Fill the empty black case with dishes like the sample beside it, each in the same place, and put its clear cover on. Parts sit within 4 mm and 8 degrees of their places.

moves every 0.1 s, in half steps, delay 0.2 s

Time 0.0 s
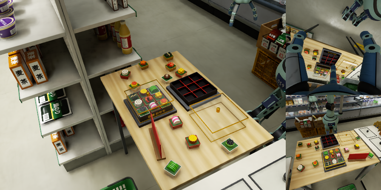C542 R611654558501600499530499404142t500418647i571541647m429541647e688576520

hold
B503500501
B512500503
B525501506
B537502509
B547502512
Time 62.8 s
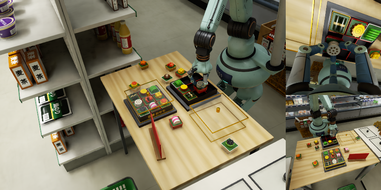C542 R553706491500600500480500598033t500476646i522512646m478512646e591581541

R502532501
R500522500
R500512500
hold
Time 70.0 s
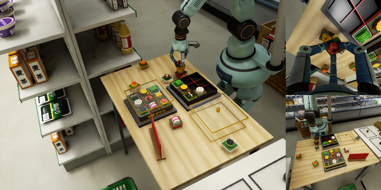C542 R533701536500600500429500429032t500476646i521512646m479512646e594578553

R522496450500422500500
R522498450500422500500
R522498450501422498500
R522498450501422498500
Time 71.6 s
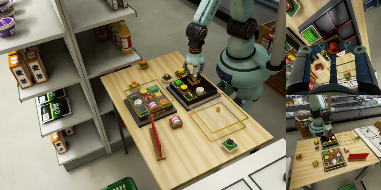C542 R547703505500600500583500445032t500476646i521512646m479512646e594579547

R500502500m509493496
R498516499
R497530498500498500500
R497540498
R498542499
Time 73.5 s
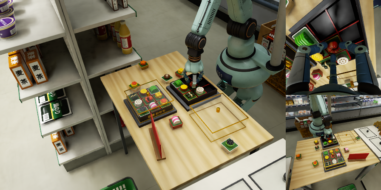C542 R546713504500600500584500445038t500473646i523513646m476513646e587582541

R479470579
R474490597502500501500
R471506602
R472516601
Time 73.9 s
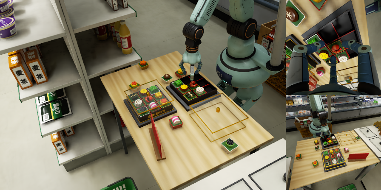C542 R543705514500600499584499445053t500466646i529517646m470517646e593579549

R473526596
R476532587
R484534556
R493530526
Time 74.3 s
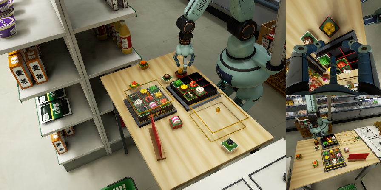C542 R538707533500600499584499445053t500465646i530517646m470517646e592579552

R496516510
R499506502
hold
hold
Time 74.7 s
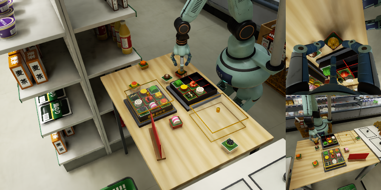C542 R535714544500600499584500445053t500465646i530517646m470517646e587581552

R500512500
R501524503
R499528502
R500528500
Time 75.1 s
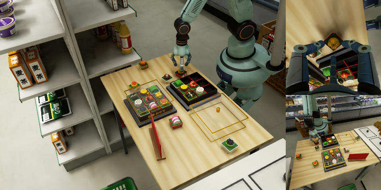C542 R535715544500600500583500445053t500465646i530517646m470517646e586581552

R500520500
R500514500
R500506500
hold
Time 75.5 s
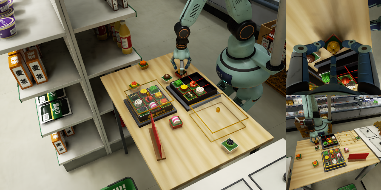C542 R535720544500600500584500445053t500465646i530517646m470517646e581583551

hold
hold
R500502500t500511500i491495500m510494500
R501504498
Rt500511500i491494500m510494500
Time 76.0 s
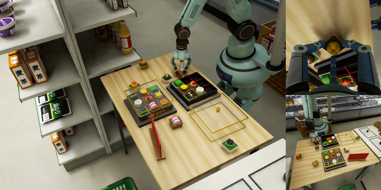C542 R535721544500600500583500445053t500465646i530517646m470517646e580583551

Rt500501500i498499500m503499499
Rt500503498i495497498m506497497
Rt500507497i491495496m510494495
Rt500508497i490495496
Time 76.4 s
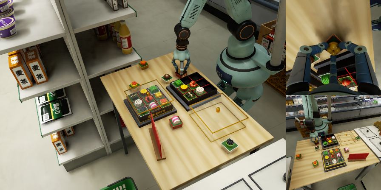C542 R535721544500600500584500445034t500475647i522513647m478513647e580584551

R500498500i491495496
R500486500t500504499i495497498m505496498
R501468498
R503442483500504500500
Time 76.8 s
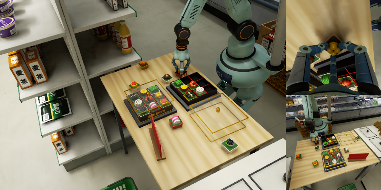C542 R535721544500600500583500445032t500476646i521512646m479512646e580584551

R508424465500508500500t500505498i494497498m506497498
R513426437500514500500t500506497i493497497m507496497
R514442417500520500500t500507497i492496497m509495497
R516460406498524499500t500507497i492495496m509495496
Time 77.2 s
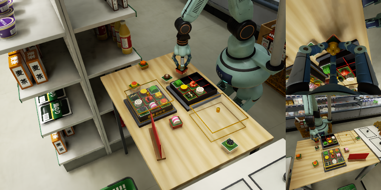C542 R536710540500600500582500443033t500475646i521512646m479512646e590580552

R515478408498524499500
R513498435498520499500
R506512464498514499500
R501512487498508499500
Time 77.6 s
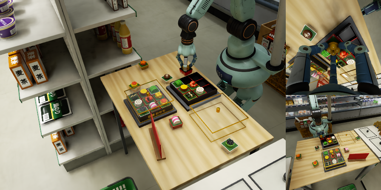C542 R539701522499600501572501430032t500476646i521512646m479512646e596578551

hold
Rt500504498i495498498m505496498
hold
R500502500
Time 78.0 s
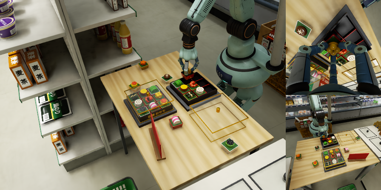C542 R540703517500600500567500425032t500476646i521512645m479512646e594579550

R497514501t500505499m505497498
R497530501500502500500
R497540498
R498544499
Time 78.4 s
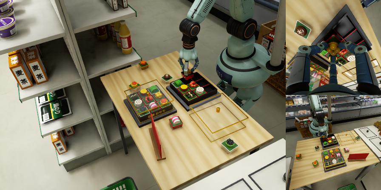C542 R540704517500600500567500425033t500475646i521512645m479511646e593579549

R500538500
R500530500
R500520500
R500512500
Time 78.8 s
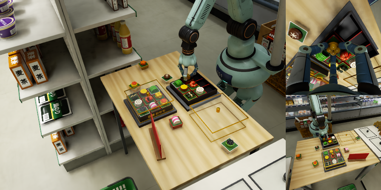C542 R540713517500600500566500425033t500476646i521512645m479512646e587582545

hold
hold
Rt500506498i493495498m507495497
hold
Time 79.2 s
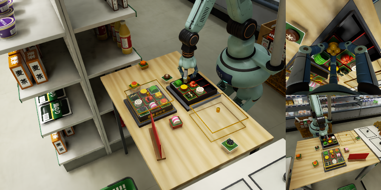C542 R540716517500600500566500425033t500476646i521513646m479512646e585583544

Rt500504498i495497498m505496498
Rt500501499i499499499m502499499
R500498500t500499500i501501500m499501500
R500494500t500497500i503502500m497502500
R500490500t500495500i504503500m496502500
R500480500t500492500i506503500m494504500
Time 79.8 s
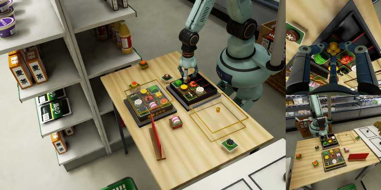C542 R540715517500600500566500425035t500475646i522513646m477513646e585583544

R500468496t500494501
R507456474t500496501i504502501
R517450447
R524456421500498500500
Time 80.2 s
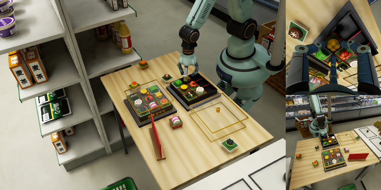C542 R540710516500600500566500425049t500467646i528516646m472516646e588581546

R527470404500494500500
R529482398498492499500
R531488394498492499500
R531492394498490499500
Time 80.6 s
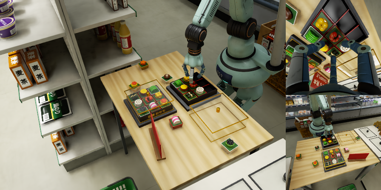C542 R545702498499600501568501427051t500466647i529517647m471517646e592580545

R531496394498488499500
R530498396498488499500
R529500393498488499500
R530504396498488499500
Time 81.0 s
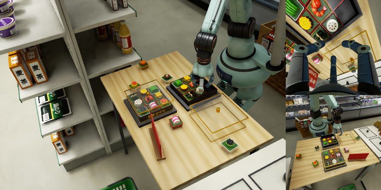C542 R552700476499600501573501432051t500466647i529517647m471517646e590583536

R530506396498488499500
R530506396498490499500
R530508396498490499500
R530512396498488499500
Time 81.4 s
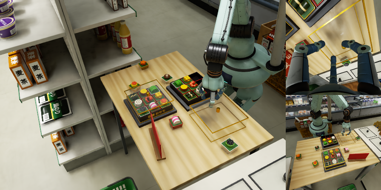C542 R558701456500600501579501438051t500466647i529517647m471517646e588589522

R530516396498488499500
R530518396497490501500
R530522399497490501500
R528528407498492499500
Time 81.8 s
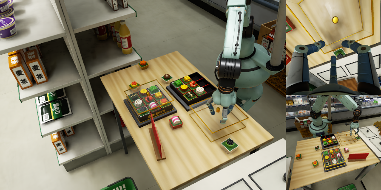C542 R565704430500600501584500446051t500466647i529517647m471517646e588599506

R523536418498494499500
R514536447497494501500
R505530477
R500516496
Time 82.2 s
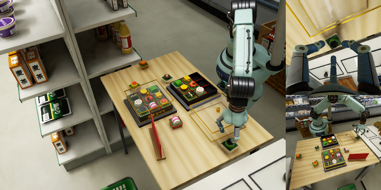C542 R571709413500600501587500450051t500466647i529517647m471517646e590614491

R500506500500500500500
hold
hold
R499512502
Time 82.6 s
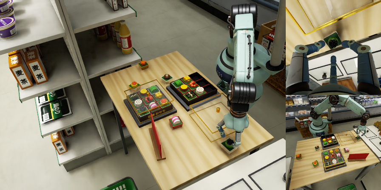C542 R572714410500600500588500452051t500466647i529517647m471517646e590617489

R500524504
R500532504
R499530502
R499522502
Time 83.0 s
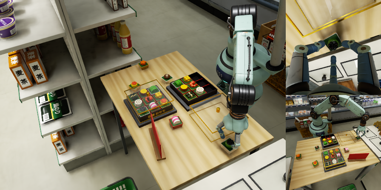C542 R572716410500600500588500452051t500466647i529517647m471517646e590618488

R499514502
R500506500
hold
hold
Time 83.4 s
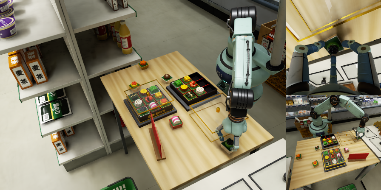C542 R571721411500600500588500452051t500466647i529517647m471517646e589620487

hold
R500502500t500512500i489494500m510494500
R501506498
Rt500511500i490494500m510494501
Rm504498500
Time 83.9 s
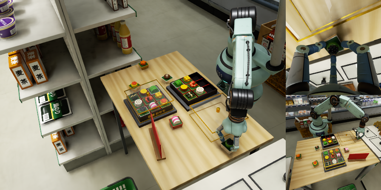C542 R572721411500600500587500452040t500472647i525514647m475515646e589620487

Rt500503498i496498498m503498498
Rt500506497i492495496m507496496
Rt500509496i488493494m511494495
R500498500m511494495
R499486502
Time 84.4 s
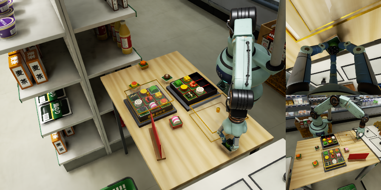C542 R572722410500600500587500452031t500477647i520512647m479512647e589620487

R499468502
R499440506
R499418516
R499408535
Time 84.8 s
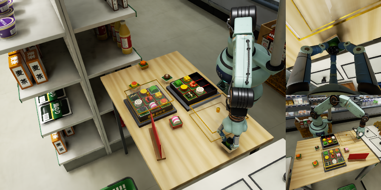C542 R571719411500600500587500452030t500477647i520512647m479512646e590619488

R499410551500502500500
R496424571
R495442587500502500500
R493460597
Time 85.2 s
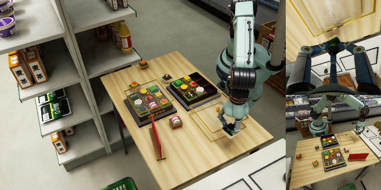C542 R571700417500600500587500451030t500477647i520512647m479512646e591606497

R495474603503504499500
R494486607503504499500
R494496607
R493504609503502499500
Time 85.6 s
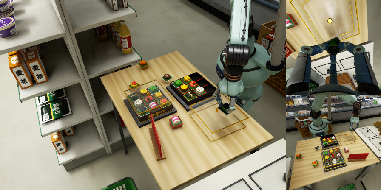C542 R570690438500600499586500449030t500477647i520511647m479512646e592592515

R492510606503504499500
R492516606
R494520605500502500500
R495524606500502500500
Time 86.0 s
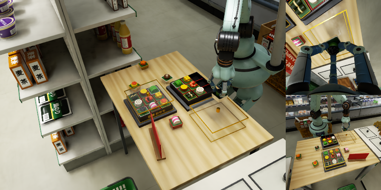C542 R568690458500600500585500448030t500477647i520511647m479512646e594583532

R495528606502504501500
R495530598
R494532586
R495528556
